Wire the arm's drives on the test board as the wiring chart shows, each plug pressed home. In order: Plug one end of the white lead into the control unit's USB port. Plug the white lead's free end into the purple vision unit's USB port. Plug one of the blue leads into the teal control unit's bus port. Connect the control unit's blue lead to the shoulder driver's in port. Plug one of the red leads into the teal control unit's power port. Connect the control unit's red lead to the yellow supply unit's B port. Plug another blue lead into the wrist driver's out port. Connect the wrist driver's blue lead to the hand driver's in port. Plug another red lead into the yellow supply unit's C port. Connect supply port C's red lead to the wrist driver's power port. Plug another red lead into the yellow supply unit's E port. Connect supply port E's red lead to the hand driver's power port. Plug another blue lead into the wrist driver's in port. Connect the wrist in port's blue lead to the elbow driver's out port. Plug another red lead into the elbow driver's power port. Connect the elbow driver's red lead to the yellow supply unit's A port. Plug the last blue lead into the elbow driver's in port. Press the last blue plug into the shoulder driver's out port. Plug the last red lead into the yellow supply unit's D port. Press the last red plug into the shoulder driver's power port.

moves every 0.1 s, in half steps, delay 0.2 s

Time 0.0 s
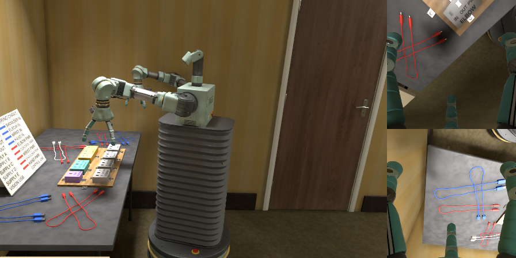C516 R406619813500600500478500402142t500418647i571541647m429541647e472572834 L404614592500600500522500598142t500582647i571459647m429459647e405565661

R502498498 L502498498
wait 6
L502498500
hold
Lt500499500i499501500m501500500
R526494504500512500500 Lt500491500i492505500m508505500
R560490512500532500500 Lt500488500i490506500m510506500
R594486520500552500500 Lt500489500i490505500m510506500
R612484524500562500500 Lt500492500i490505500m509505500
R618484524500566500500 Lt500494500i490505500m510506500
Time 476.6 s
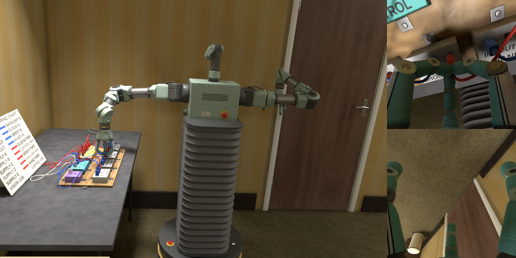C516 R647601757500600500491500600142t500418647i571541647m429541647e678571701 L390657650501600501473499596001t500508634i506497630m493492635e391584717

hold
L492506496t500489493i494503495m514512488
L488506496t500487491i491505493m517513485
L488508496i491505492m517514484
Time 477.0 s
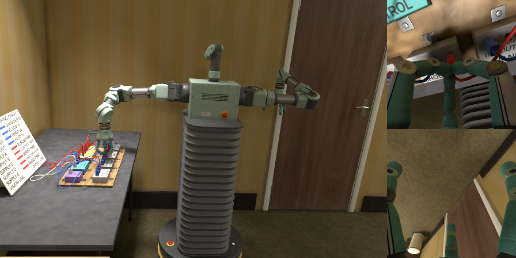C516 R647601757500600500491500600142t500418647i571541647m429541647e678571701 L390657650501600501473500596001t500508634i506497630m493492635e392584718

L492512496t500487490
L494516498
L494518498
L494522498500502502500
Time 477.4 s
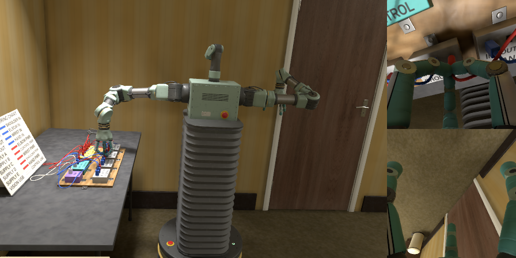C516 R647601757500600500491500600142t500418647i571541647m429541647e678571701 L390658650501600500473500596001t500508634i506496630m493492635e392584717

L494522498
L494522500
L494524500
hold
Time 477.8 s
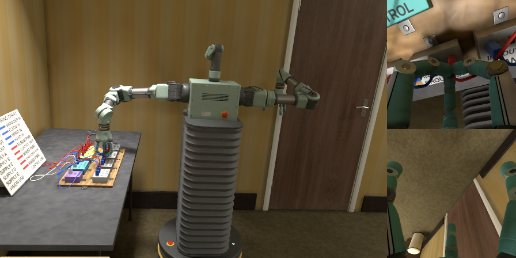C516 R647601757500600500491500600142t500418647i571541647m429541647e678571701 L390659650500600500473500596002t500508633i507496630m492492635e392584717

hold
L494514500
L494506500t500487492m517513486
Lt500492494i495503496m511510490
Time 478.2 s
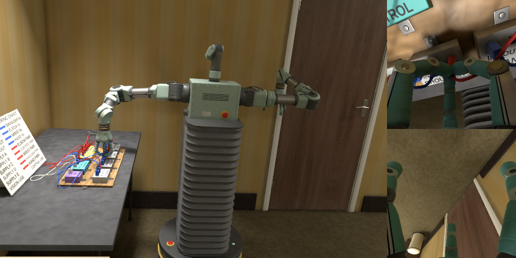C516 R647601757500600500491500600142t500418647i571541647m429541647e678571701 L390659650500600500473500596002t500508633i507496629m493492634e392585717

L496506498t500503498i504498501m499503496
Lt500511501i510494503m491498498
Lt500512501i511493504m489497499
Lt500511501m489496501
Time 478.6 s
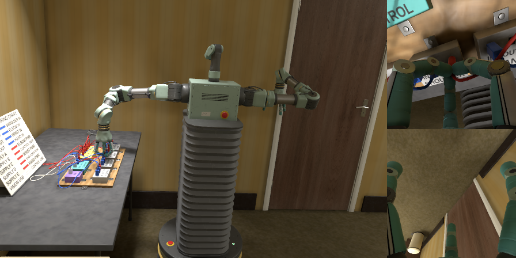C516 R646601757500600500490500600142t500418647i571541647m429541647e678571702 L389659650500600500473500596004t500510632i508496629m492493632e392584717

L500498500t500507500i503498501m495498501
Lt500504499m499500500
Lm501500500
Lt500500499
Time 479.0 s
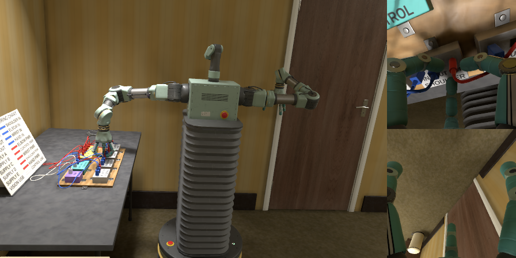C516 R646601757500600500491500600142t500418647i571541647m429541647e678571702 L389660650500600500473500596027t500523633i517490633m481490632e392585717

Lt500499500
hold
Lt500498501
hold
L500492498t500498501
L500464498
L500428498
L502398498
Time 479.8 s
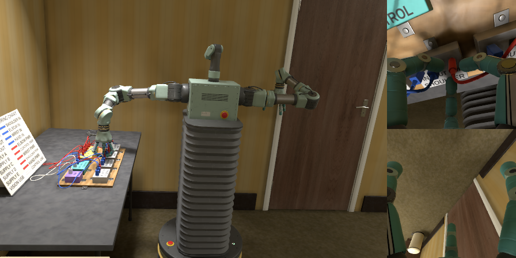C516 R646601757500600500491500600142t500418647i571541647m429541647e678571702 L389660650500600500473500596025t500521633i517490633m482490632e392584717

L502382500t500504500i504498500m497498500
L502376498t500513501i511493501m489494501
L502374498t500515505i515491507m485492507
L510376494t500513506
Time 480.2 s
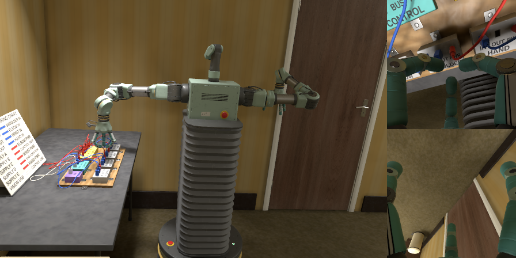C516 R646601757500600500491500600142t500418647i571541647m429541647e678571702 L389644650500600500473500596026t500521633i518490633m482489632e392579719

L524382488
L552400478e492474464
L578422468e488486448
L600452458e486498430
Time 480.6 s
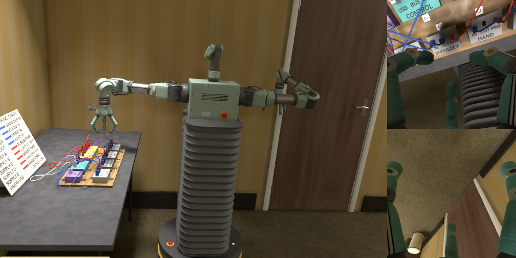C516 R646601757500600500491500600142t500418647i571541647m429541647e678571702 L390621649500600500474500596058t500537639i532481639m468482639e391571718

L610474454e486504418
L616492454e488510408
L614498454
L608500458
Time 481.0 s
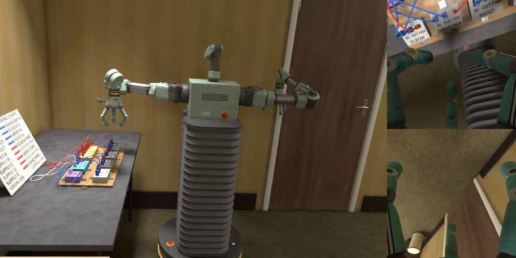C516 R646601757500600500491500600142t500418647i571541647m429541647e678571702 L407610643499600500473500596060t500538640i533481640m467481639e389570707

L598498462
L584498468
L566498472
L540500484
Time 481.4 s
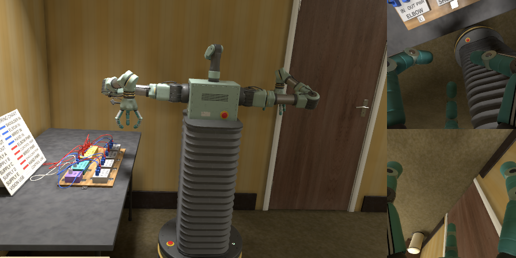C516 R646601757500600500491500600142t500418647i571541647m429541647e678571702 L427610635499600500474499596060t500538639i533481640m467481639e388571688

hold
hold
L500498498
L500498498
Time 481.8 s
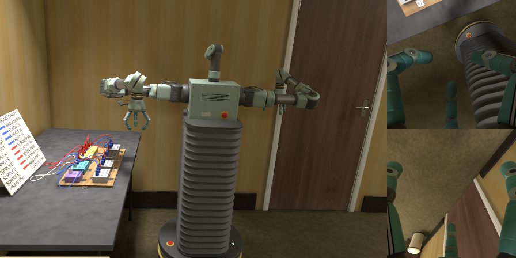C516 R647601756500600500491500600142t500418647i571541647m429541647e678571702 L436610631499600500474499596060t500538639i533481640m467481639e389570679

hold
hold
hold
hold
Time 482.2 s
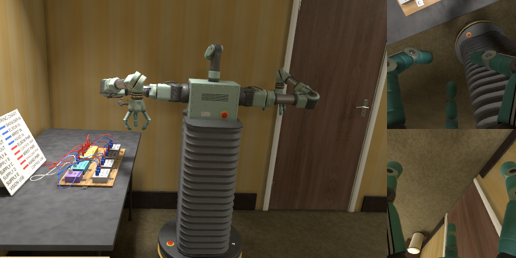C516 R646601757500600500491500600142t500418647i571541647m429541647e678571702 L436610631500600500473500596060t500538639i533481640m467481639e389570679

hold
hold
hold
hold
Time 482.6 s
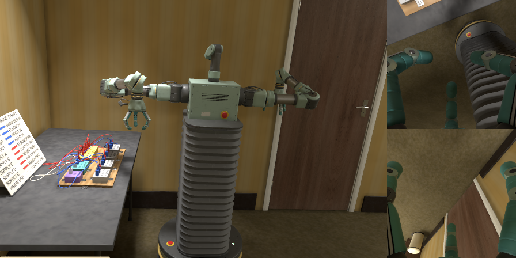C516 R646601757500600500491500600142t500418647i571541647m429541647e678571702 L436610631500600500473500596060t500538639i533481640m467481639e389570679

hold
hold
hold
hold
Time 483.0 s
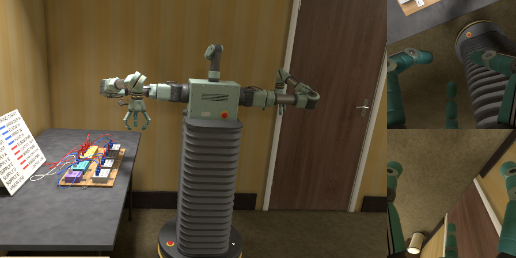C516 R646601757500600500491500600142t500418647i571541647m429541647e678571702 L436610631500600500473500596060t500538639i533481640m467481639e389570679

done
